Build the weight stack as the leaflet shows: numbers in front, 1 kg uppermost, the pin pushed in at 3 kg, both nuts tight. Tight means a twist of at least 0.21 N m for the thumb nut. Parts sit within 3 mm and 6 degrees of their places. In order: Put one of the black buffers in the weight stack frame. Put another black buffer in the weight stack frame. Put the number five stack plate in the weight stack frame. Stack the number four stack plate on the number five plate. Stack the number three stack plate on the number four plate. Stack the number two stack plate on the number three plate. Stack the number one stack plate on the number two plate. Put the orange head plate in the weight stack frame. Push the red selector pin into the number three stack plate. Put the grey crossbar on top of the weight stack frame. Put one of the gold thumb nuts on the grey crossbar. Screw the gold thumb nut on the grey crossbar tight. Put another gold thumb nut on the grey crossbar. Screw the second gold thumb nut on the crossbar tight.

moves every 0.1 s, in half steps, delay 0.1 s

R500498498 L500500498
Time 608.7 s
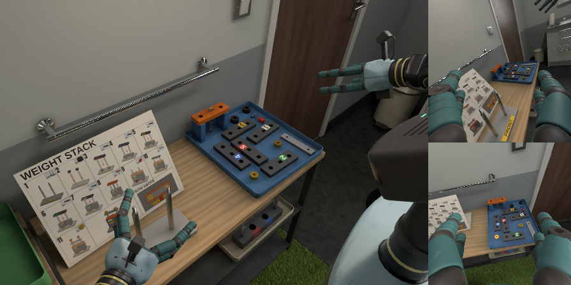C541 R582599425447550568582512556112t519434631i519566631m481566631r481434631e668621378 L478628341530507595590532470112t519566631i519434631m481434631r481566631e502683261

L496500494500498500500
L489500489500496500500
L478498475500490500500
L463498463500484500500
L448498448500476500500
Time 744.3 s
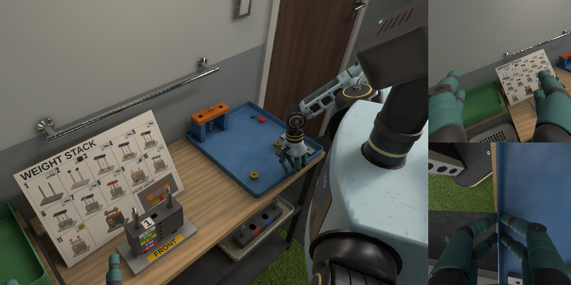C541 R580710454513598484436521574000t518494631i519507630m481507631r481494631e626602458 L453613302449507586582532547112t519566631i519434631m481434631r481566631e529667267

R509498487
R517498481
R522498472
R528498468
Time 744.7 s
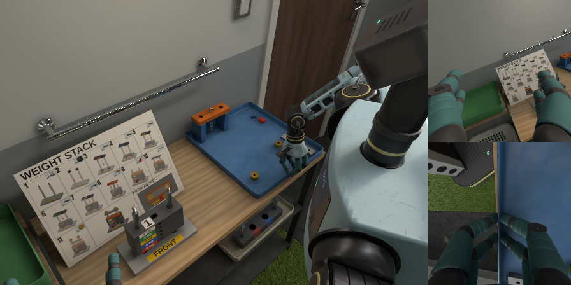C541 R581710452513598485436520574000t518495631i519507630m481507631r481494631e627601457 L452613302449507586582532547112t519566631i519434631m481434631r481566631e529667267

R528498466
R526498468
R524498470
R520498476
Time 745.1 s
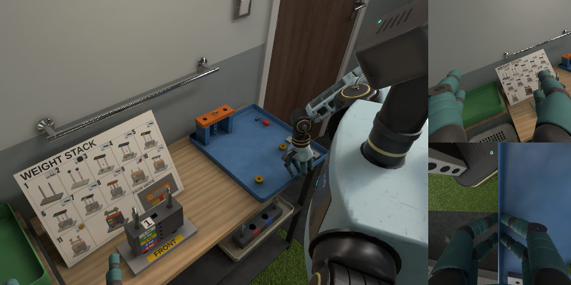C541 R584710448513598485436520574000t518495631i519507630m481507631r481494631e629600456 L453613302449507586582532547112t519566631i519434631m481434631r481566631e529667267

hold
hold
hold
R506498494
hold
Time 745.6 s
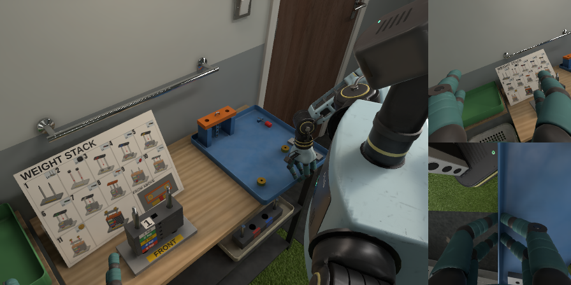C541 R586710446513598485436520574000t518495631i519507630m481507631r481494631e630599455 L452613302449507586582532547112t519566631i519434631m481434631r481566631e529667267

Rt500518489i500473483m500472482r500527482
Rt500507497i500490495m500490495r500510495
Rt500499500i500501500m500501500r500499500
Rt500497500i500503500m500503500r500497500
Rt500495500i500504500m500504500r500495500
Rt500487500i500511500m500510500r500488500
Rt500489500i500512499m500511499
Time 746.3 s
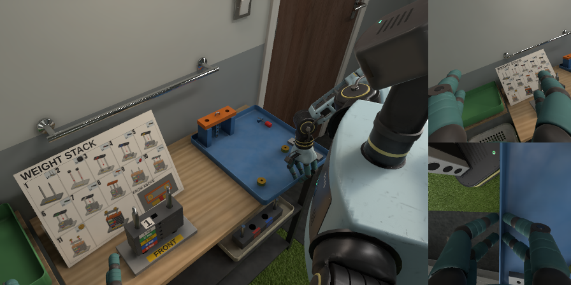C541 R586710446513598485436520574006t518490631i519513631m481512631r481490631e630599455 L453613302449507586583532547112t519566631i519434631m481434631r481566631e529667267

Ri500509500
Rt500498500i500501500m500502500r500497500
hold
Ri500497500
hold
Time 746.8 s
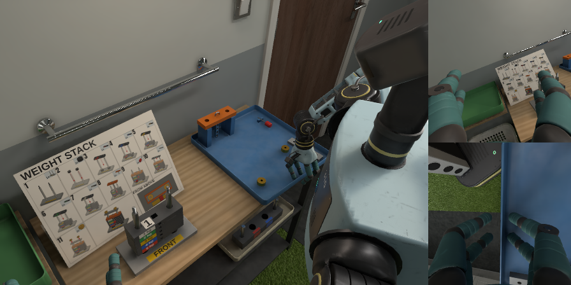C541 R587710446513598484436521574023t518481631i519520631m481520631r481481631e630599455 L453613302449507586582532547112t519566631i519434631m481434631r481566631e529667267

Rm500499500
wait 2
R502484498t500488500i500512500m500512500r500487500
R500466500t500482500i500518500m500518500r500481500
R491448509504500502500t500484500
R477444520508500505500e530488472
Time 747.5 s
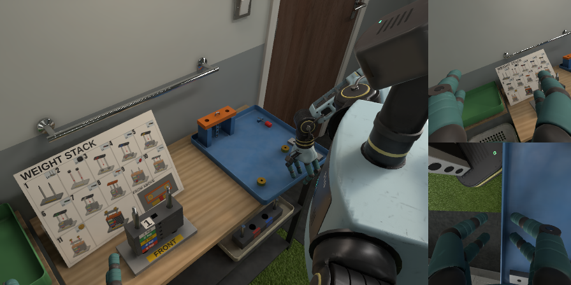C541 R586708446513598484436521574041t518471631i519528631m481528631r481472631e631598454 L453613302449507586582532547112t519566631i519434631m481434631r481566631e529667267

R451448542519500511500
R428458561527500516500
R411464576533500520500
R404466581534500522500e481518519
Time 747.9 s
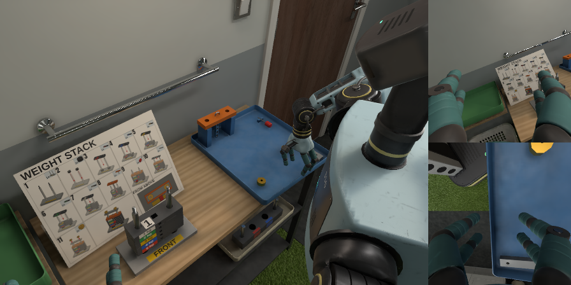C541 R580699452508599493435511575058t518463631i519537631m481537631r481463631e634597451 L453613301449507586582532547112t519566631i519434631m481434631r481566631e529667267

R400466583536500524500e479522522
R400466583536500524500e476526524
R402466581534500522500
R402464581529498520500
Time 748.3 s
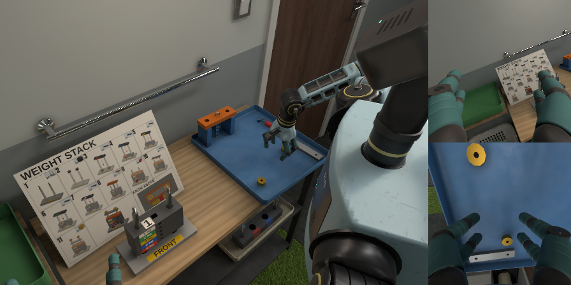C541 R562694466496599513435488575058t518463631i519537631m481537631r481463631e630600455 L453613302449507586582532547112t519566631i519434631m481434631r481566631e529667267

R399460579523498516500
R399456579517500515500
R397454577511500511500
R397454575505500510500
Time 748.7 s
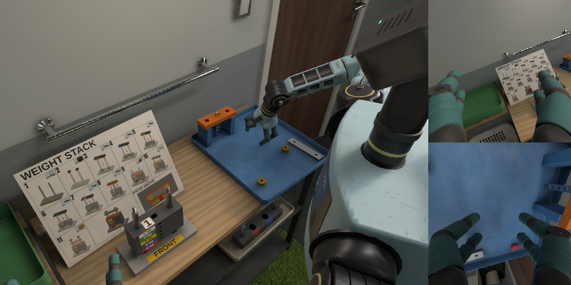C541 R545687480486595526437471572058t518463631i519537631m481537631r481463631e622603460 L453613302449507586582532547112t519566631i519434631m481434631r481566631e529667267

R395456574498498504500
R393462572490500499500
R394470564481500493500
R400478555475500490500
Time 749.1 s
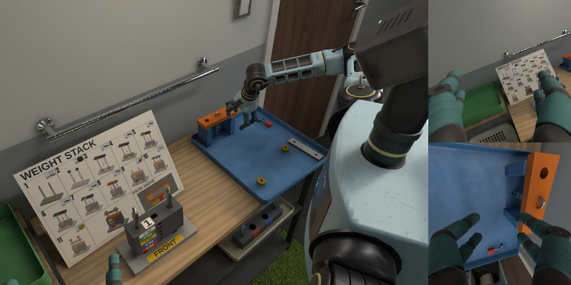C541 R527681493484595526437470572058t518463631i519537631m481537631r481463631e608606466 L453613302449507586582532547112t519566631i519434631m481434631r481566631e529667267

R418484538477498490500
R442490524481498491500e414506506
R469494512e448500502
Re472496502
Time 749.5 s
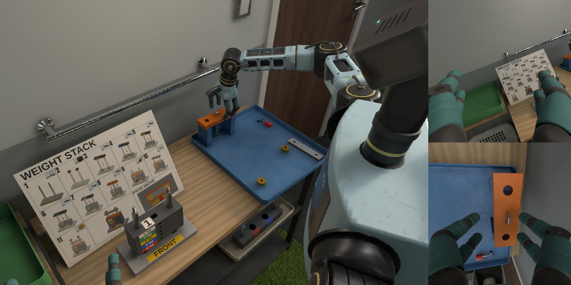C541 R513678501490599512436485575058t518463631i519537631m481537631r481463631e589609470 L452613302449507586582532547112t519566631i519434631m481434631r481566631e529667267

hold
hold
hold
hold
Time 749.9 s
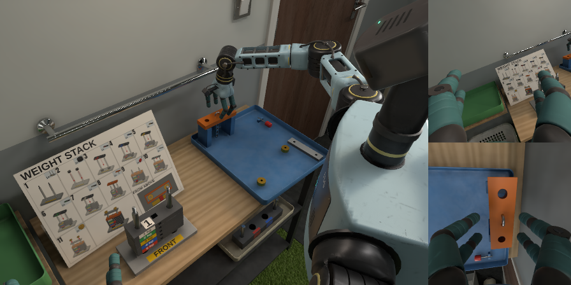C541 R511678501491599510435486575058t518463631i519537631m481537631r481463631e586608470 L453613302449507586582532547112t519566631i519434631m481434631r481566631e529667267

R500514504500502500500
R499530508
R497546510500502500500
R497550510
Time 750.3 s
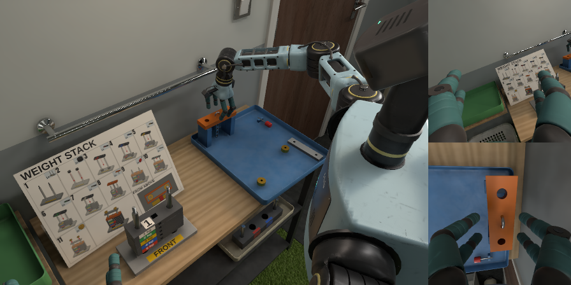C541 R511681502491599510436486576058t518463631i519537631m481537631r481463631e585608470 L453613302449507586582532547112t519566631i519434631m481434631r481566631e529667267

R496544506
R498532504
R500518500
hold
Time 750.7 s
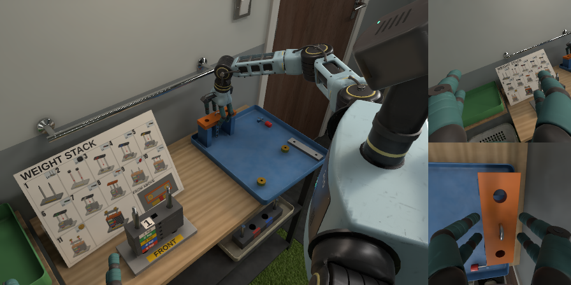C541 R510688504491599510436487576058t518463631i519537631m481537631r481463631e582611469 L452613302449507586582532547112t519566631i519434631m481434631r481566631e529667267

hold
hold
Rt500505500i500495500m500495500r500505500
hold
Rt500505500i500495500m500495500r500505500
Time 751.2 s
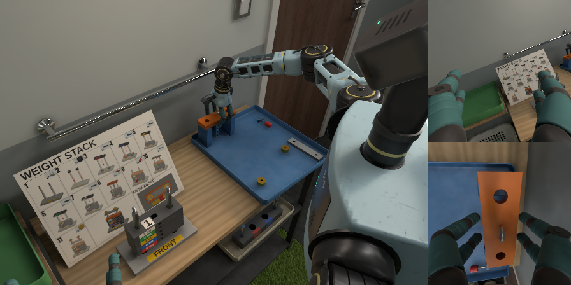C541 R510689504491599510436486576057t518464631i519536631m481536631r481463631e582611469 L453613302449507586582532547112t519566631i519434631m481434631r481566631e529667267

Rt500505500i500500501m500499500r500505500
Rt501500500r500505500
Rt500505499i500491499m500491499r500508499
Rt500515496i500474493m500474493r500523494
Rt500525492i500461485m500461485r500536486
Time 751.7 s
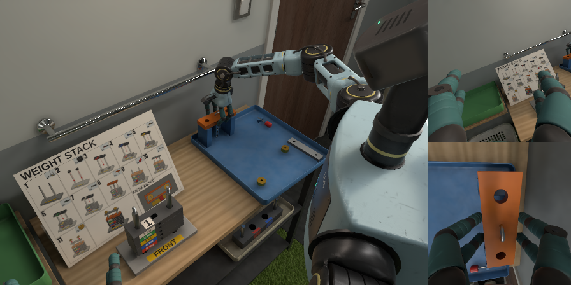C541 R510689504491599510436486576049t519468631i519533631m481533631r481468631e582611469 L453613302449507586582532547112t519566631i519434631m481434631r481566631e529667267

R502496498t500527491i500459483m500459483r500540483
R502484498
R502472498
R500462498
R502456496
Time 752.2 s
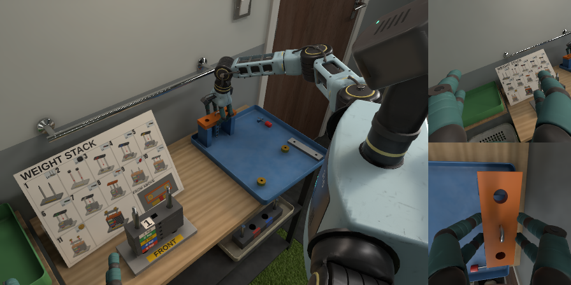C541 R510688504491599510436487576046t519470630i519532631m481532631r481470631e582611469 L452613302449507586583532547112t519566631i519434631m481434631r481566631e529667267

R500458494
hold
hold
hold
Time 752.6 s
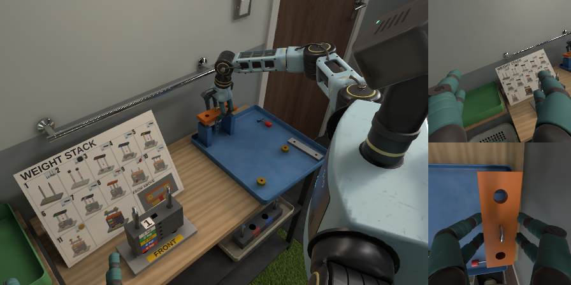C541 R510683504491599510436486576046t519470630i519532631m481532631r481470631e584610469 L453613302449507586582532547112t519566631i519434631m481434631r481566631e529667267

hold
hold
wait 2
R504488494
hold
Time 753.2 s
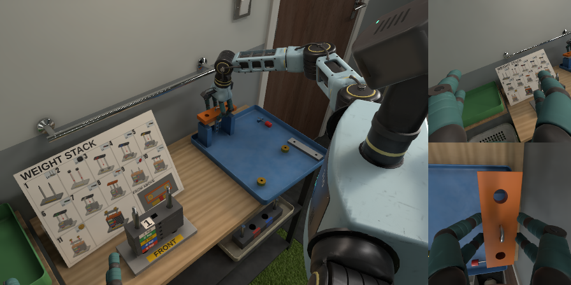C541 R510683504491599510436486576046t519470630i519532631m481532631r481470631e584610469 L452613302449507586582532547112t519566631i519434631m481434631r481566631e529667267

hold
hold
hold
R503488480
R505484458
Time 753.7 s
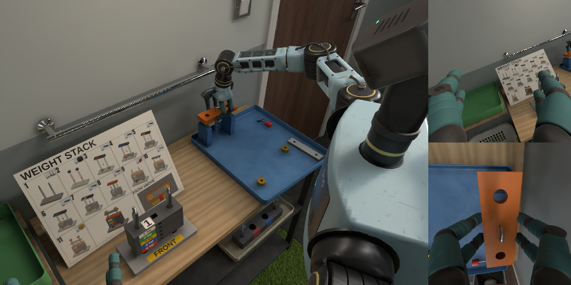C541 R510683504491599510436486576046t519470630i519532631m481532631r481470631e584609469 L452613302449507586583532547112t519566631i519434631m481434631r481566631e529667267

R507478425
R507474401
R503472379
R495470370
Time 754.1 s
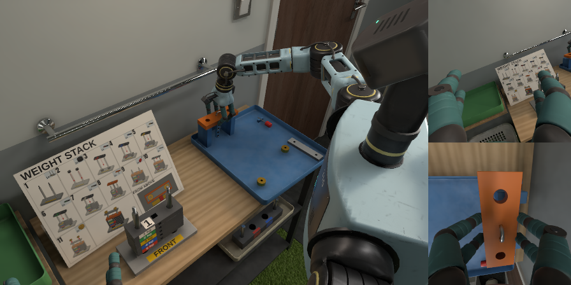C541 R511681492491599511436486576046t519470630i519532631m481532631r481470631e588609470 L452613302449507586583532547112t519566631i519434631m481434631r481566631e529667267

R479468369
R463466372
R447464377
R435462382e419494496
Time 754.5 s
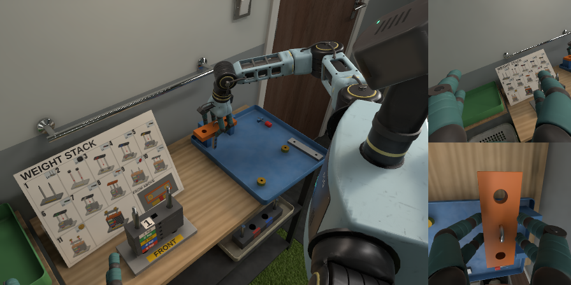C541 R507677470491599511436486576046t519470630i519532631m481531631r481469631e588608470 L453613302449507586582532547112t519566631i519434631m481434631r481566631e529667267

R428460387500498500500e409494490
R424460389e403490485
R424462391e398492477
R424460393
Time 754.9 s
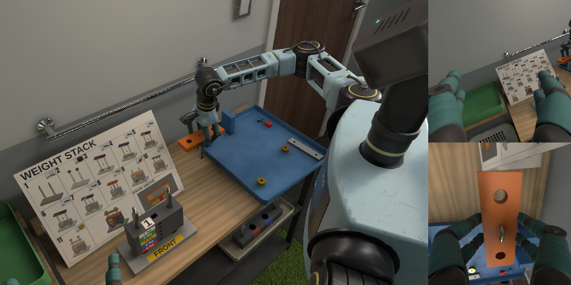C541 R494671451491599511436486575046t519470630i519532631m481531631r481469631e574608468 L452613302449507586582532547112t519566631i519434631m481434631r481566631e529667267

R426460393
R428460391498498502500
R430460387
R434462384
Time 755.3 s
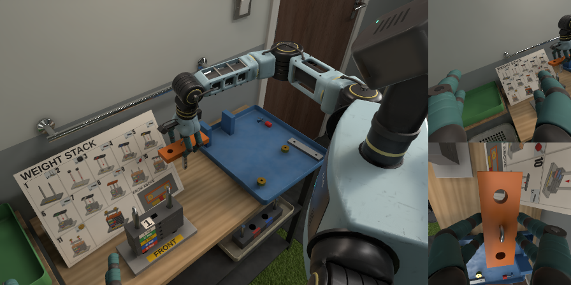C541 R481666433491599511436486575046t519470630i519532631m481531631r481469631e557606462 L452613302449507585582532547112t519566631i519434631m481434631r481566631e529667267

R440462384500498500500
R443462382
R447462381
R449462379
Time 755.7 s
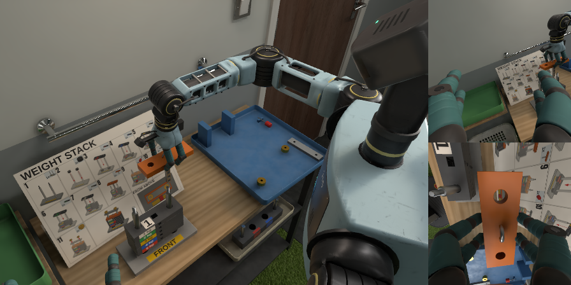C541 R470661414492599510435487575046t519470630i519532631m481531631r481469631e541605451 L452613302449507585582532547112t519566631i519434631m481434631r481566631e529667267

R454464385
R456466395
R468472416500498502500
R478478441
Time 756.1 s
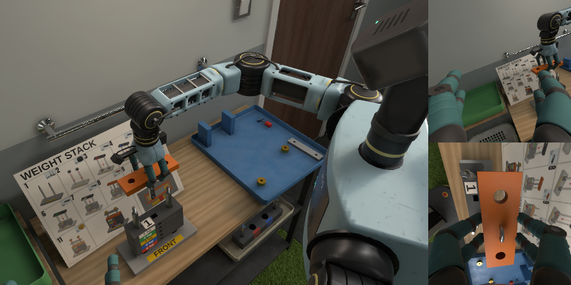C541 R461656394492599511435487575046t519470630i519532631m481531631r481469631e529603436 L452613301449507585582532547112t519566631i519434631m481434631r481566631e529667267

R490484469
hold
Rt500525492i501460482m501460483r501539483
hold
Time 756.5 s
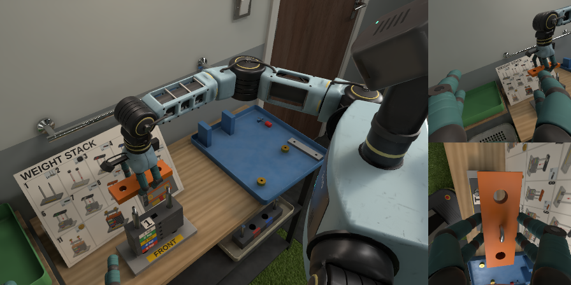C541 R459655388492599511434486574046t519470630i519532631m481531631r481469631e525602429 L452613301449507586583532547112t519566631i519434631m481434631r481566631e529667267

R504492502500500502500
hold
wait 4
R506492504
hold
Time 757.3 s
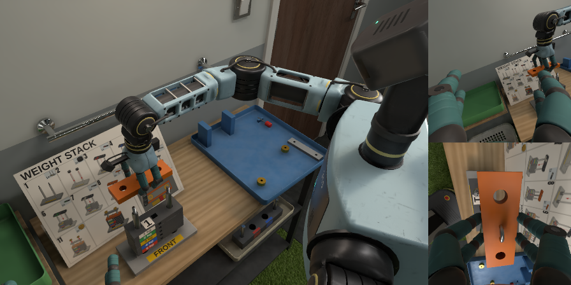C541 R459655389491599511434486574046t519470630i519531631m481531631r481469631e525602430 L452613301449507586583532547112t519566631i519434631m481434631r481566631e529667267

R506492504
R506492502
hold
hold
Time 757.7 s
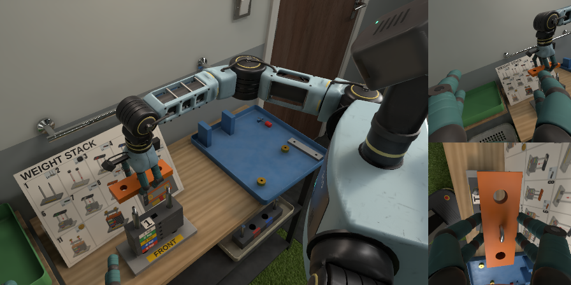C541 R459655389491599511434486574046t519470630i519531631m481531631r481469631e525602430 L452613301449507586583532547112t519566631i519434631m481434631r481566631e529667267

R515494489
R525494478
R534496466498500498500
R535498463
R528502472
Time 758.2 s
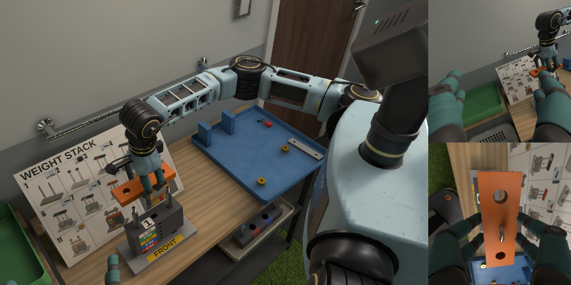C541 R462656386491599511434486574046t519470630i519531631m481531631r481469631e525603430 L452613301449507586583532547112t519566631i519434631m481434631r481566631e529667267

R519504485
R510502493
hold
R504494500
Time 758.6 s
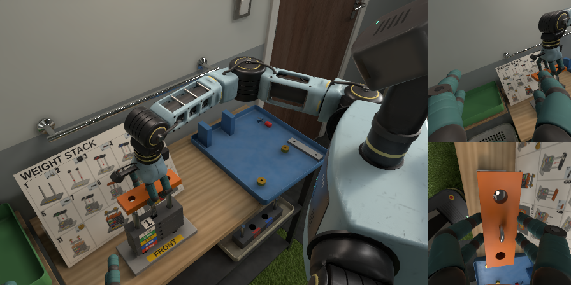C541 R465657382492599510434487574046t519470630i519531631m481531631r481469631e525604430 L452613301449507586583532547112t519566631i519434631m481434631r481566631e529667267

hold
hold
R504496502
R504500502
R502504502
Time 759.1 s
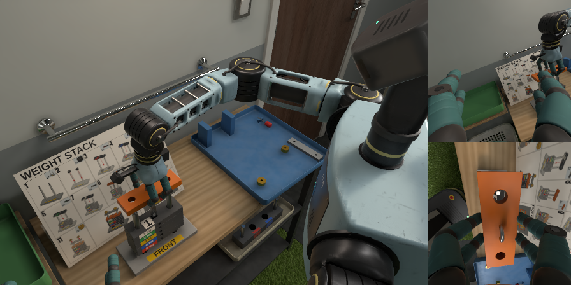C541 R465658382492599510434487574046t519470630i519531631m481531631r481469631e525604430 L452613301449507586583532547112t519566631i519434631m481434631r481566631e529667267

R502504500
R504504500
R504502500
R504500500
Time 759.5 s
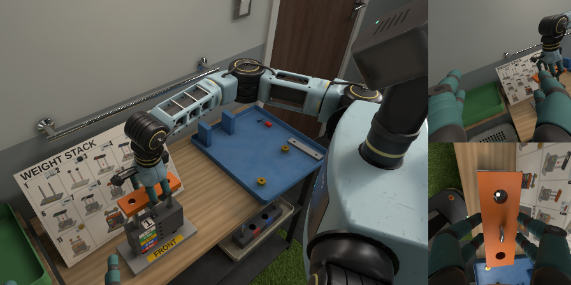C541 R465660382492599510434487574046t519470630i519531631m481531631r481469631e525605430 L452613301449507586583532547112t519566631i519434631m481434631r481566631e529667267

hold
hold
hold
R504502502
R504514502t499525493i501460482m501460483r501539483
